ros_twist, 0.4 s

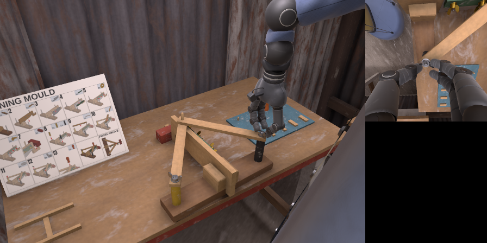R 560 -409 985, 1 0 -100, 98 -17 1, 17, tips 0 -20 177, 15 19 178, -15 19 178. Base. Camera 58 247 1593, 67 -45 -59, -58 -82 -3

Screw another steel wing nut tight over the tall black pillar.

twist: {linear: {x: -0.003, y: 0.000, z: 0.000}, angular: {x: 0.00, y: 0.00, z: -0.21}}
gripper: {position: 0.015}
thumb: {thumb_x: 0.000, thumb_y: 0.001, thumb_z: -0.003}
index: {index_x: 0.000, index_y: 0.000, index_z: 0.000}
middle: {middle_x: 0.000, middle_y: 0.000, middle_z: 0.000}
cmd_vel: {linear: {x: 0.000, y: 0.000}, angular: {z: 0.000}}
